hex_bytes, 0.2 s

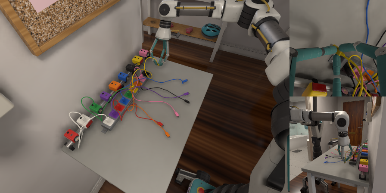R 59 620 733, -14 94 -30, -41 -33 -85, 8, tips 0 -9 197, 11 3 197, -11 4 198. Base. Camera 681, -3 79 62, 100 4 0

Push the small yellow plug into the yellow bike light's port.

72A85081F6827DD84EFFF8008127F77E27E47F18227E97F2800800800
